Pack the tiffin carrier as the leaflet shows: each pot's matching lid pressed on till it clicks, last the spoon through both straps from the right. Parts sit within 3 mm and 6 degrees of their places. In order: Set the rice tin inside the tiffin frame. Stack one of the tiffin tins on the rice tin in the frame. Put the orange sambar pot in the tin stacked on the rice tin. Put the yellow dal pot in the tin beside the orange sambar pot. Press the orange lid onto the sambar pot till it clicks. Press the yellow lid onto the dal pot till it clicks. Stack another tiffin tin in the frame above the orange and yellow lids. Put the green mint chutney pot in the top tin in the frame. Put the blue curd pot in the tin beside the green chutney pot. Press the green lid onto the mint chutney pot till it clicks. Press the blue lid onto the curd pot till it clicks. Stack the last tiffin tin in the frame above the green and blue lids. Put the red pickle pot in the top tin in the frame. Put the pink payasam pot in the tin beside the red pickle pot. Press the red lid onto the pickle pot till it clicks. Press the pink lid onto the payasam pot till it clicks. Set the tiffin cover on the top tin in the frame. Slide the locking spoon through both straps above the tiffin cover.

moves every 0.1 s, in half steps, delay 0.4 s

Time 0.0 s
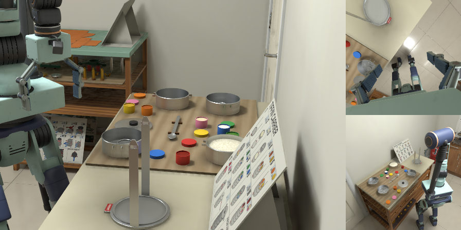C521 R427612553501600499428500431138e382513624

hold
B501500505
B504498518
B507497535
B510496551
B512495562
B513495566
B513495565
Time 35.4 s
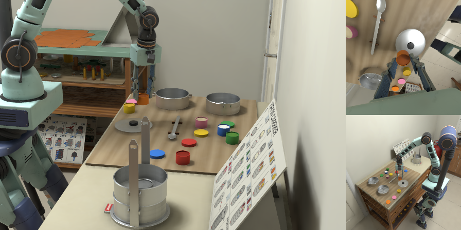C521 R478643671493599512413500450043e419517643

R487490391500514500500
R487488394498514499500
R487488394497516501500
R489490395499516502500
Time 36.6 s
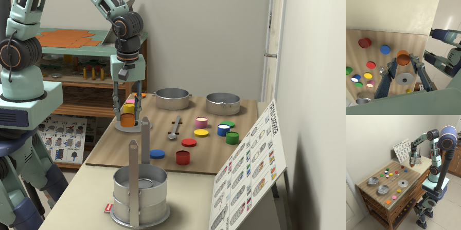C521 R470636600498599514402501481043e411514625

R487490394498514499500
R487490394500514500500e516522449
R488490392499514502500e516526444
R495492393497514501500
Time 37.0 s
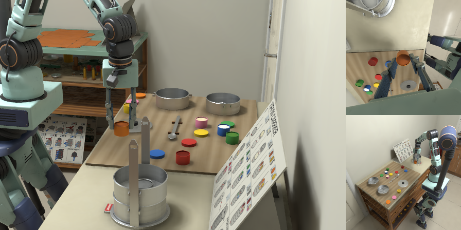C521 R468634576499599515400500492043e415517617

R511498396498514499500
R532504405498514499500
R552514426498510499500
R566520453498506499500
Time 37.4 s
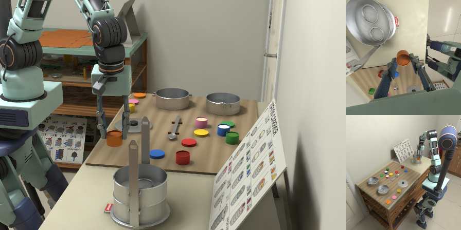C521 R466631553500599515400500502043e419522606

R567522476
R557518489
R542512494
R527508497
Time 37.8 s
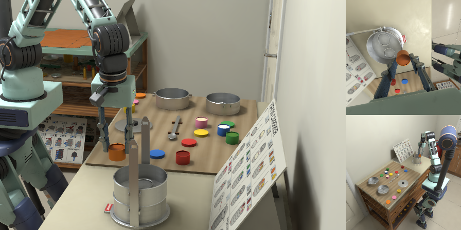C521 R472632533502599514401500512043e427533593

R513506498
R504502500
hold
hold
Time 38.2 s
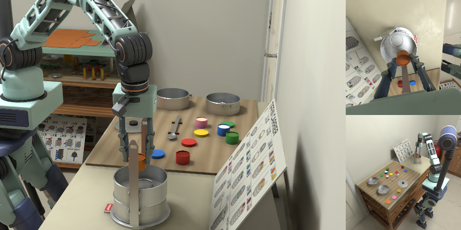C521 R484636529502599514401500513043e434542589

hold
R503508515
R505520528
R506538526
R503552515
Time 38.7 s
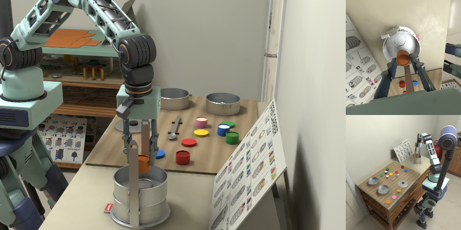C521 R486637529502599514401500513043e435543588

R500550507
R501536503
R500524500
R498518499
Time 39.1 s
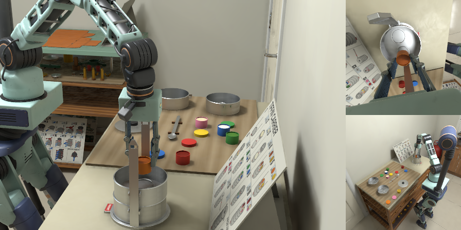C521 R487643534502599514401500513043e436543590

R500510500
R500502500
hold
hold
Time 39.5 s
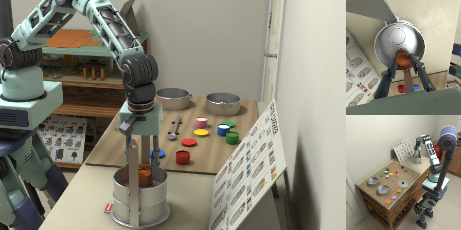C521 R487650534502599514401500513043e437545589

R500502500500502500513
R500500500
R500498500500500500500
R500494500
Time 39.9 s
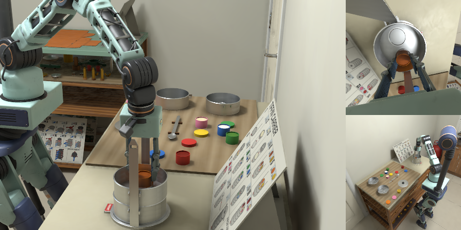C521 R487651534502599514401500513043e438545589

R500478500
R498456499
R486434496
R466426494499500502500
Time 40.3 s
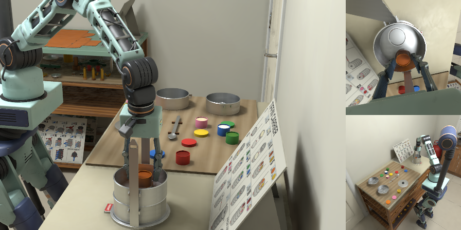C521 R487651534502599514401500513056e438545589

R433444492497500501500
R408474495496500500500
R407496525495500501500
R431504564495500501500
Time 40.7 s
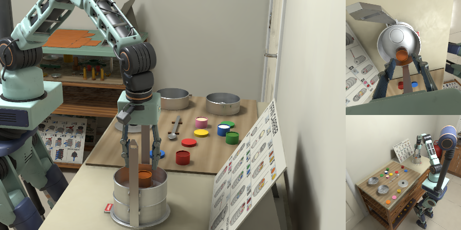C521 R485640534502599513401500513056e435542591

R464508595494500503500
R486508605494500503500
R497508609494498503500
R501508611495498501500
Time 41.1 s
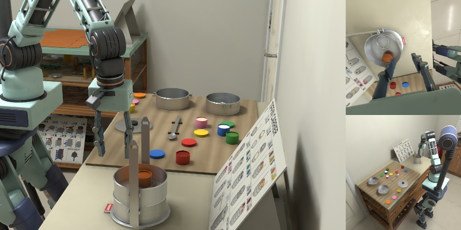C521 R467635537502600510401501513056e425530596

R502508612496500502500
R502506609496500502500
R502508609495500501500
R501508611495500501500
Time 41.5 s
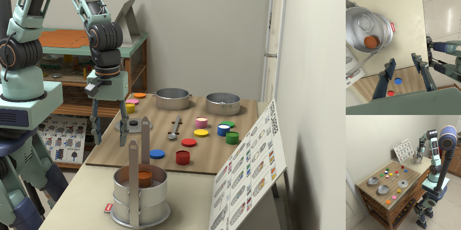C521 R463637559501600504401501513056e417519612

R501508611495500501500
R502508609495500501500
R503508608495500501500
R503508608496500502500
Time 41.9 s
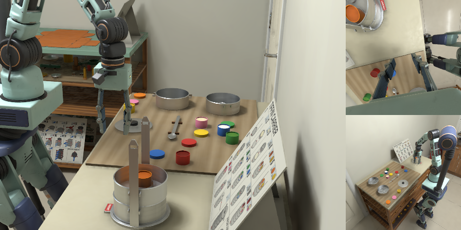C521 R463639584501600500401501513056e410514624

R502506609496500502500
R501506611495500501500
R501508611495500501500
R503508608496500500500
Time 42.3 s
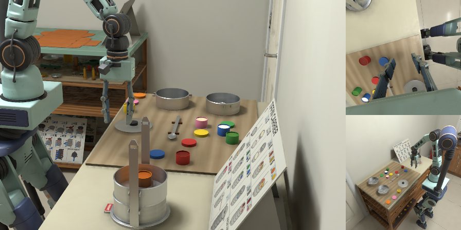C521 R463640607500600495401501513056e403511632

R503508608496500500500
R501508607495502501500
R502508609495502501500
R502508612496500500500
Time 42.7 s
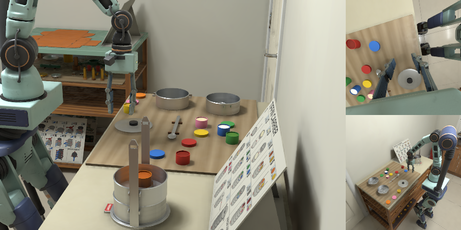C521 R463642635499599489401500512056e402511639

R503508610496500500500
R502508609496500502500
R503508608496500502500
R503508608496500500500
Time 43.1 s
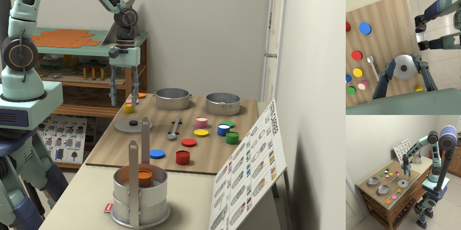C521 R463644656498599485401500513056e405512644

R502508605
R501508602498500499500
R502506584
R502506568
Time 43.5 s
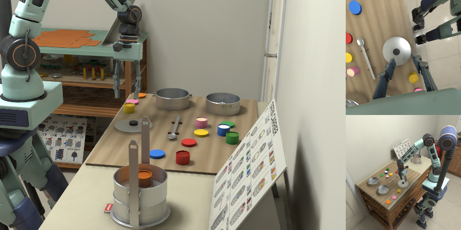C521 R463645679497598481401500513056e412516655

R501504547
R501502531
R501500514
hold
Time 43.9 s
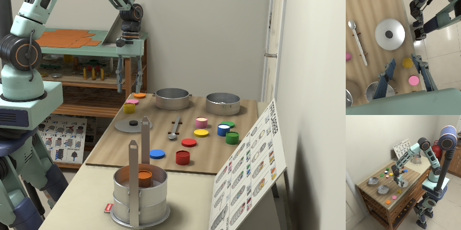C521 R463647700498598479401501513056e417521666

hold
hold
R500500500
hold
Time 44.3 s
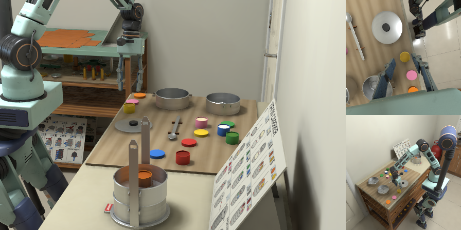C521 R463647706498598479401501513056e419524670

hold
R500518504
R499538506
R499552509499500502500
R499558509
R500552507
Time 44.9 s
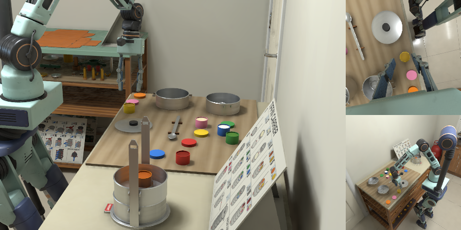C521 R463647706498598480401501513056e419523670

R501540503
R500528500
R498520499
R500510500
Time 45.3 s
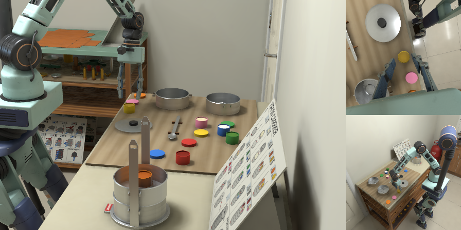C521 R463657708497598479401500513056e423528675

hold
R500500500
hold
R500500500500500500482
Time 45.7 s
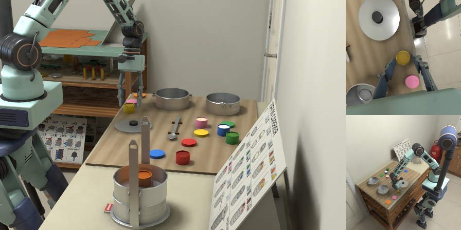C521 R463664708497598479401500513056e426532678

hold
hold
hold
hold
hold
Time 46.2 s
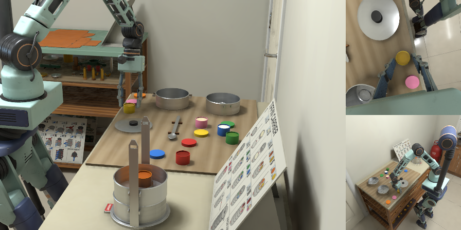C521 R463665708497598479401500513054e426532678

R500496500500500500494
R500478500
R499456497
R499430486
R498416467
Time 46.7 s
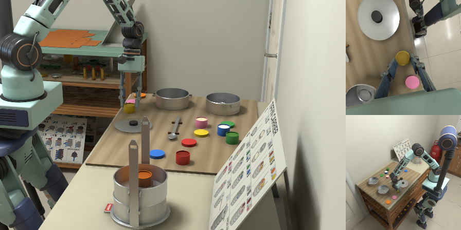C521 R463665708497598479401500513043e426532678

R499432426500502500500e466454434
R500456387
R500476368499504502500
R499482366
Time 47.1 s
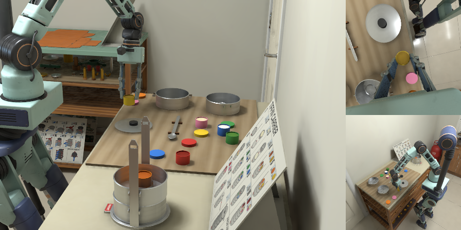C521 R463653706498598480401500513043e422527674

R498486367497504501500
R498486367
R497486365499504502500
R497486365500504500500
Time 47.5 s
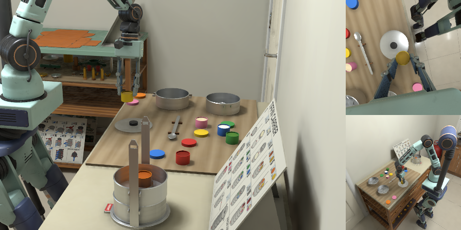C521 R463644682497598480401500515043e414517659

R498486367498504499500
R498486367497504501500
R499486366497504501500
R501486367
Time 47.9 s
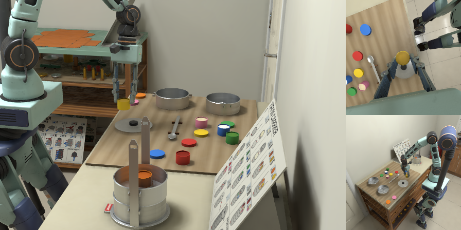C521 R463641652496598481402500518043e407513647

R499484366498504499500
R501484367
R501486367497504501500
R501486367497504501500
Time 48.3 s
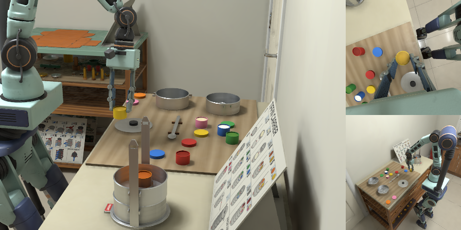C521 R463638623496598480402500520043e402511639

R502486365
R501486367498502499500
R502486365498504499500
R501486367498504499500
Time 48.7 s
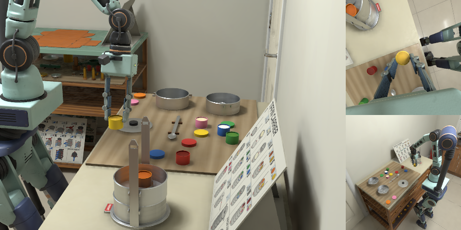C521 R463635594495598480403500523043e403511634

R502488368498504499500
R507490368498504499500
R524498373
R544506384498502499500
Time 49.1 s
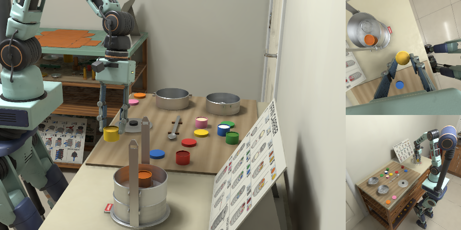C521 R464632565495598481403500525043e410514626

R559516405
R565520431498502499500
R561520454
R550516469
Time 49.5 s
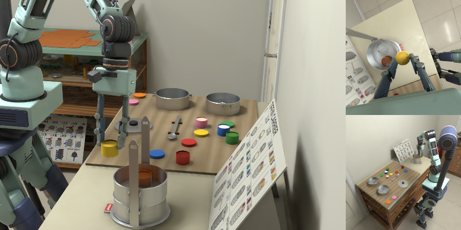C521 R467631537494598481404500528043e421521614

R538514478
R526508487
R515504495
hold
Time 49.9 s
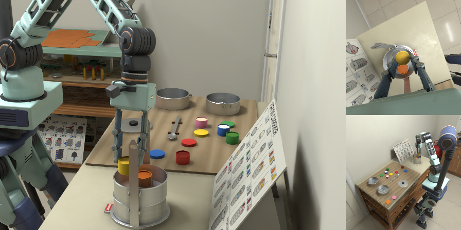C521 R480635523494598481404499529043e434533602

hold
hold
hold
R503516499
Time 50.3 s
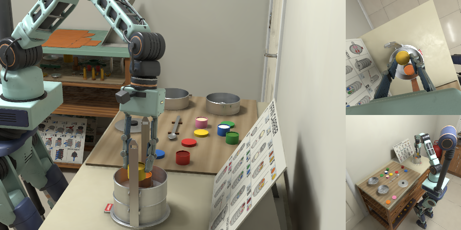C521 R485637520494598480404500529043e438538599

R504532500
R504544500
R503548502
R503540499
R500528500
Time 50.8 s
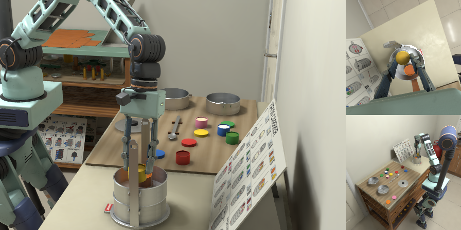C521 R485639520494598480404500529043e438539599

R498520499
R500516500
R500508500
hold
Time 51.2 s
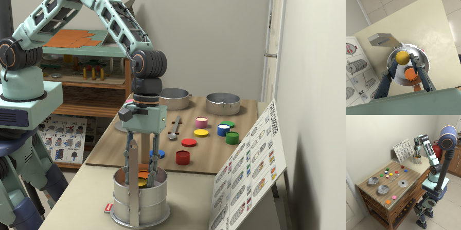C521 R486648520494598480404500529043e441543597

hold
hold
R500498500500500500513
hold
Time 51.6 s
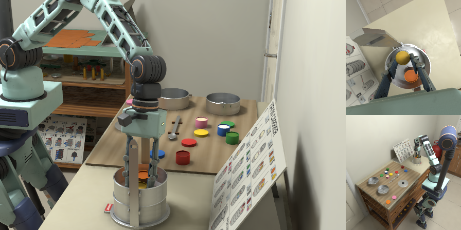C521 R485650520494598480404500529043e441543597

R500498500
R500494500
R500478500
R499458502
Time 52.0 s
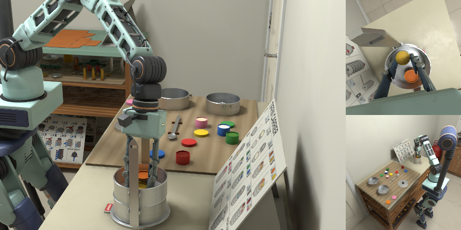C521 R485651520494598480404500529046e441544597

R488434509
R469424521500498500500
R437442545503496499500
R412476569505494499500
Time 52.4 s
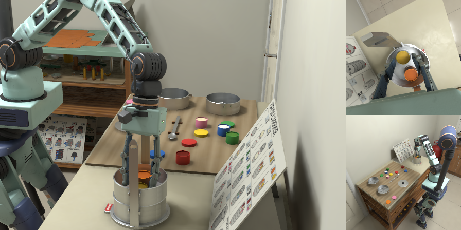C521 R485646520494598480404500529056e440541598

R420496595507494500500
R445504616506492501500
R476508627506492501500e448456553
R494510630507494500500
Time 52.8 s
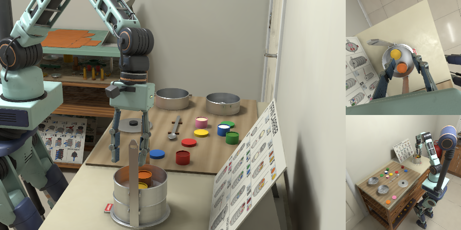C521 R476635527495598481404501527056e433532603

R502510628507494500500
R507510633506492501500
R507510633508492502500
R506510630509494501500
